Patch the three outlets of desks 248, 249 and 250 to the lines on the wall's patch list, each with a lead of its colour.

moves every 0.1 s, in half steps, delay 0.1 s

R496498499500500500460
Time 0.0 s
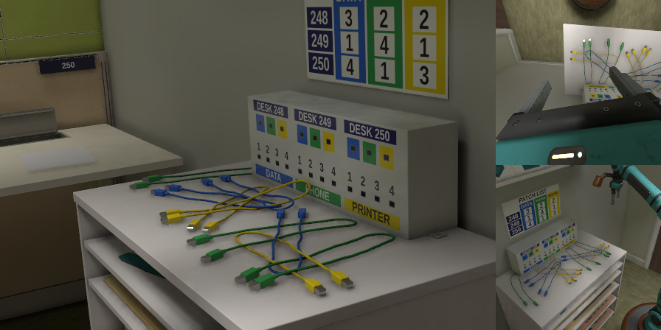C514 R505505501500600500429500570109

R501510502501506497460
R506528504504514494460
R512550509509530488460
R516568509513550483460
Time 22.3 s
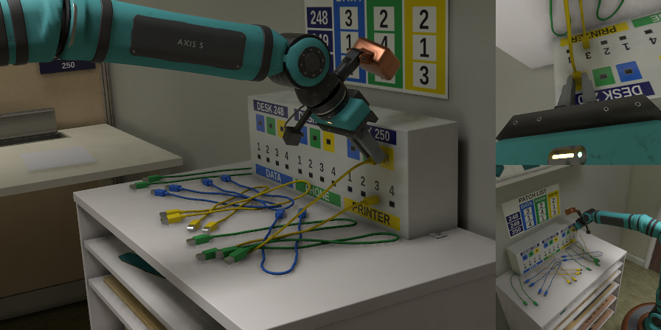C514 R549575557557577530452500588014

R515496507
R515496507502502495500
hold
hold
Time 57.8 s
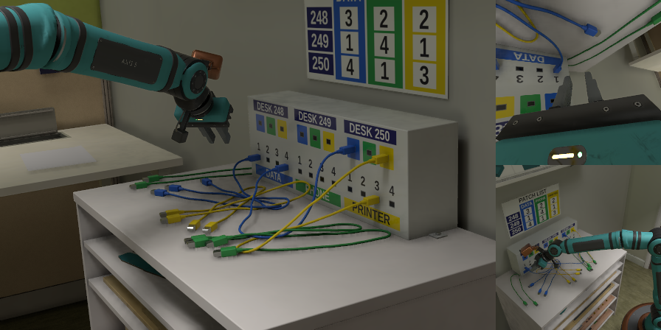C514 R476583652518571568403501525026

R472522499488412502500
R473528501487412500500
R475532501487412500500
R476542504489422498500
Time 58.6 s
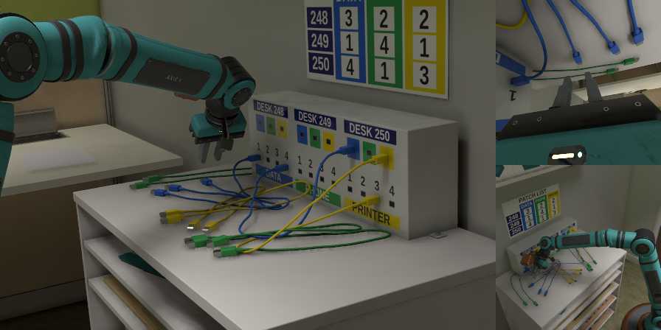C514 R469597654472579555411500454026

hold
R496512501
hold
hold
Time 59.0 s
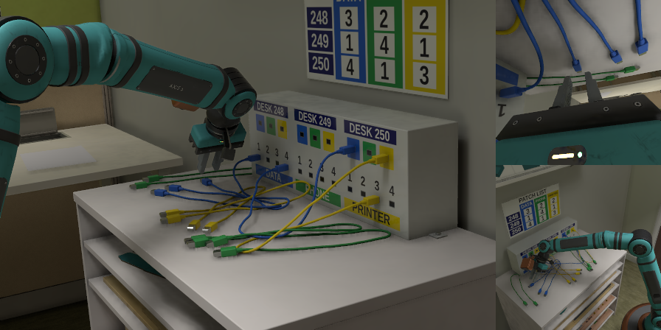C514 R468600655471579554412500453026

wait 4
R501496497
hold
hold
R499512503501498502500
R496528506503496501500
R495540508503496503500
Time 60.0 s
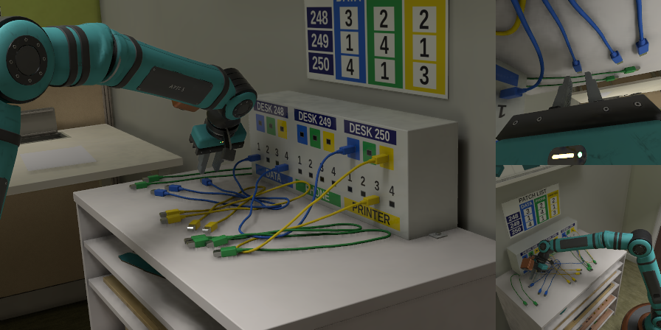C514 R468601655470579554412500452026

R495540508505496502500
R496528506
R497516503503498501500
hold
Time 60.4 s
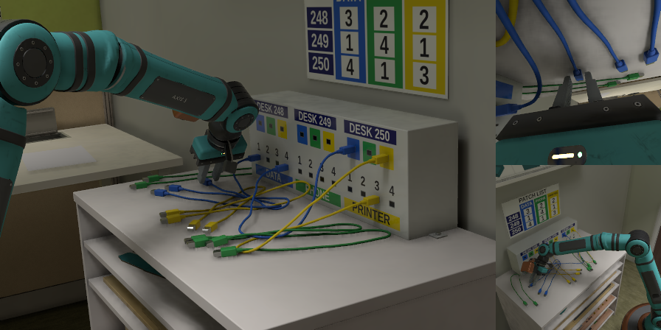C514 R468607657469577555413500451026

hold
hold
R499498498500500500475
hold
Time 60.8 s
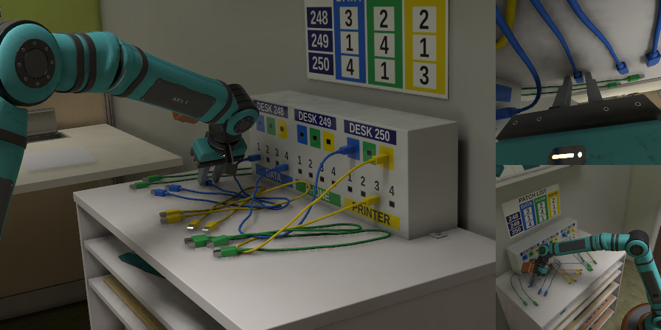C514 R468607657468577555413500450021

hold
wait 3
R502474493
R507448485500502500500
R518412468500514500500
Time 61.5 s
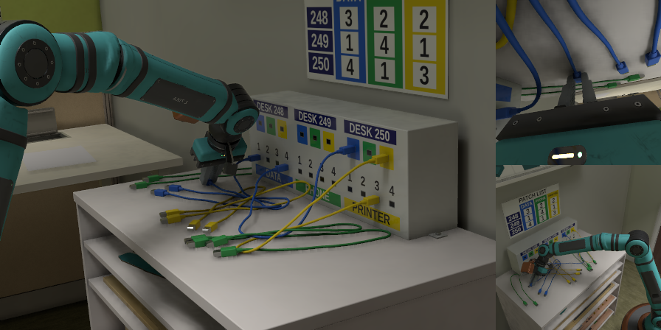C514 R468604656468577555413500451014

R531390451502528499500
R542384438502550499500
R547392430502568499500
R551408424502582499500
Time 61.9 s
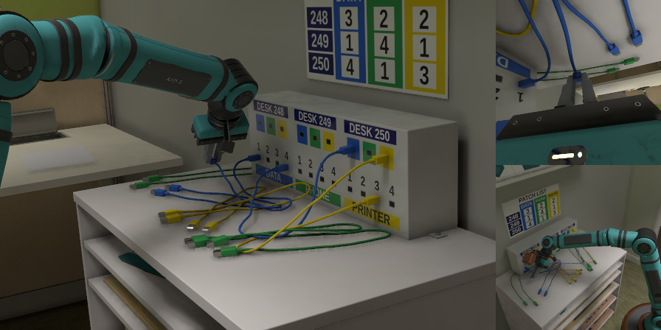C514 R474588648483577561404499473014

R557420418502588499500
R562428412502590499500
R566436406502590499500
R568444405501592497500
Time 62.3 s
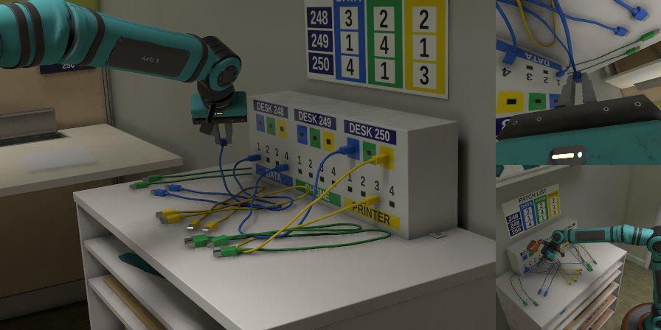C514 R483578635511577563402499519014

R570452405503592497500
R572460410501592497500
R573466414503592497500
R575476424501590496500
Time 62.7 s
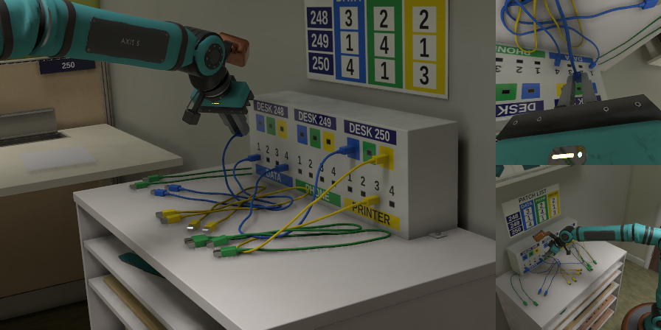C514 R494572622539576552421499561014

R578486434501588496500
R586498450499572496500
R591510469499554496500
R583520487499534498500
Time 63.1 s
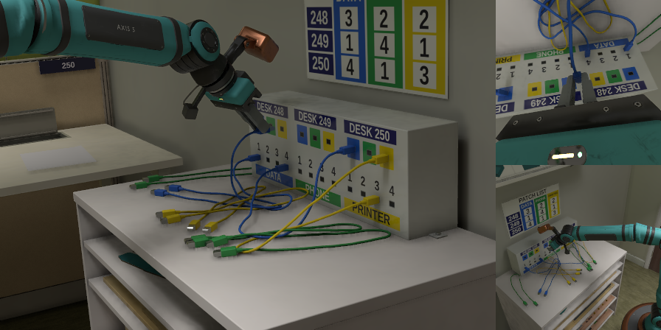C514 R506572614555576534448499585014

R568522501499518498500
R543518506
hold
hold
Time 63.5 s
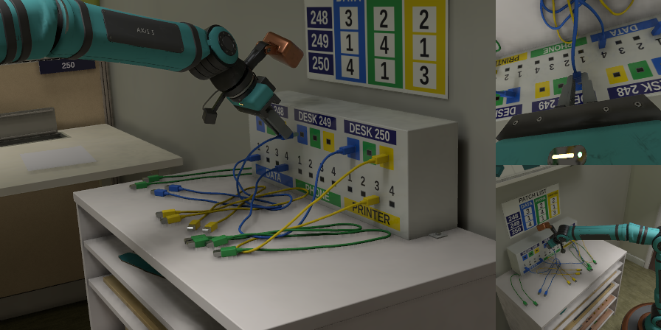C514 R513575615558575531453500588014

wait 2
R499498498
hold
R501498497
R504498501
R508498504
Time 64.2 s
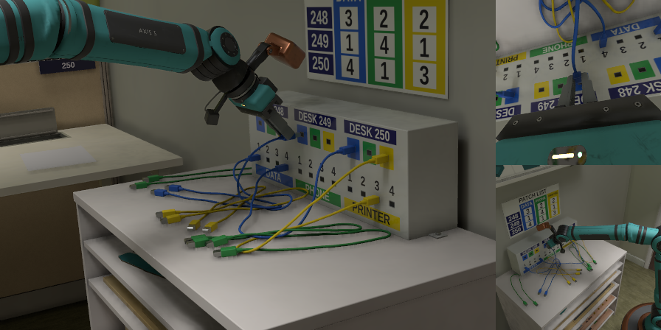C514 R513575615558575531452500588014

R510498505
R510498505
R512498504
R510498505
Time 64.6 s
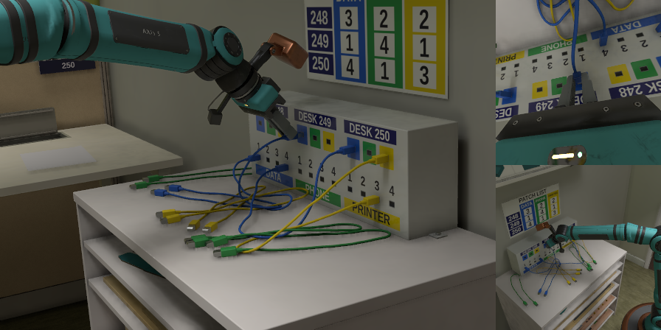C514 R515575616558576531452500588014

hold
hold
hold
R508498504501500497500
R513498506
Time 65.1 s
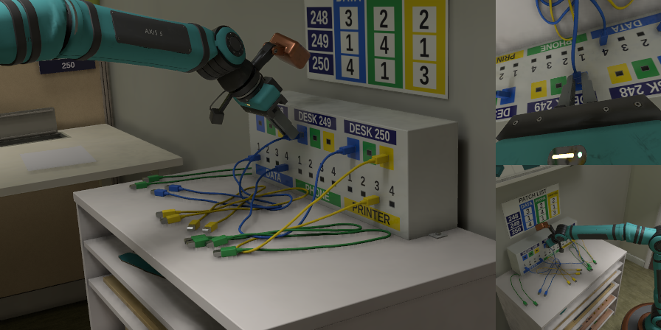C514 R515575617557576531453500588014

R517498507503500497500
R520498508
R517498507503500497500
R520498508502500495500
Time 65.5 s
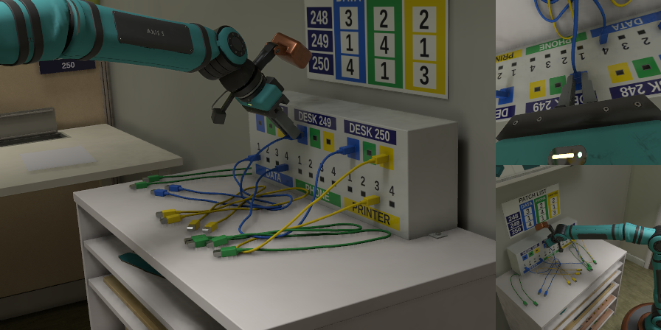C514 R516575617557576531453500588014

hold
R518498508
hold
hold
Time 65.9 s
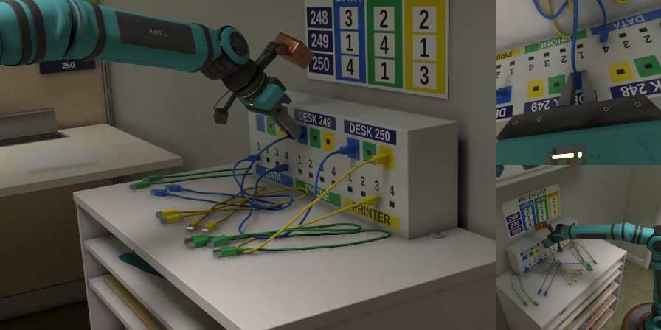C514 R517575618558576531453500588014

R504498501
R497498497503500497500
R496498495
hold
hold
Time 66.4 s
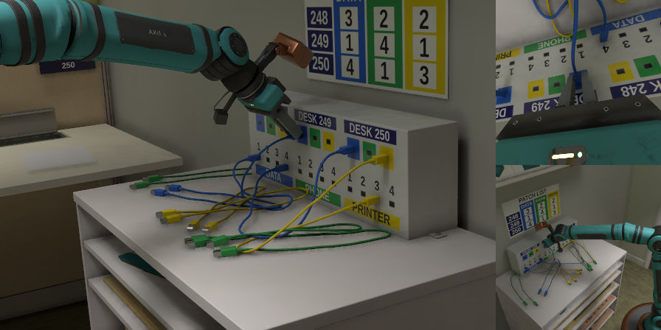C514 R517575618558575532453500588014

R499498496500500500500
hold
hold
hold
R499496498
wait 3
R497496497500500500512
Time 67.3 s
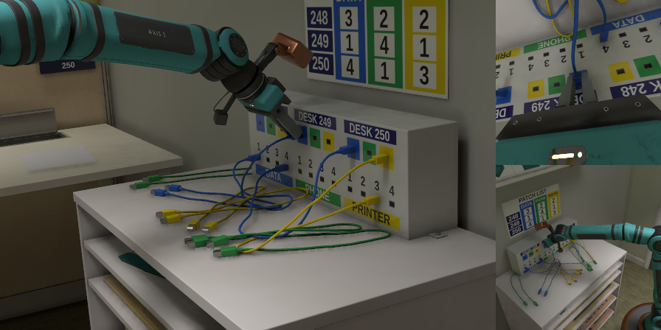C514 R517575618558575532453500588014

hold
hold
R499498498
R494492496
R481476488
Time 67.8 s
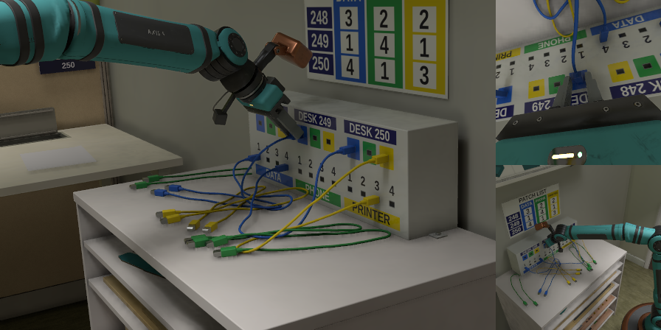C514 R517575617558575532453500588026

R461458476500494500500
R437442465500480500500
R422440460502460499500
R423454462501442497500
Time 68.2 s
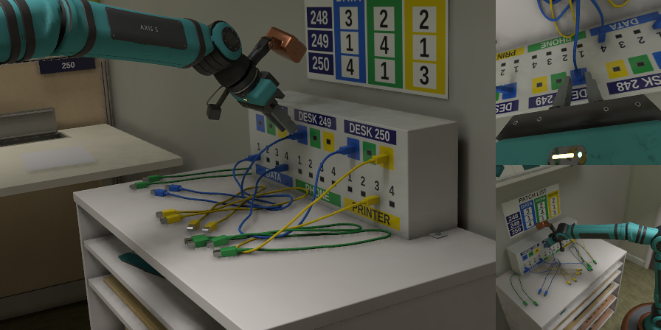C514 R510568614556575536446500584026

R431472468503428497503
R442488474503422497500
R448496479504420499500
R450504480504418499500
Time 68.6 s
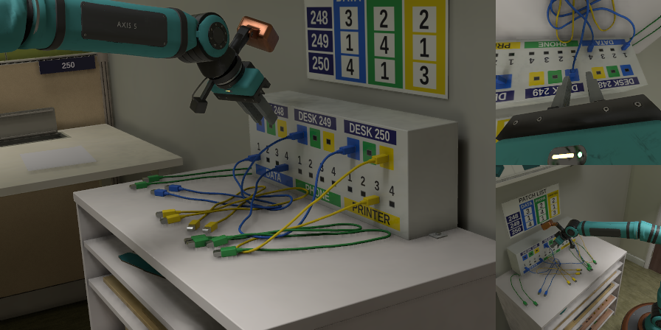C514 R500566609540574554419501559029

R450506480504416501500
R448512479506412500500
R446516479506410500500
R443520478506408500500
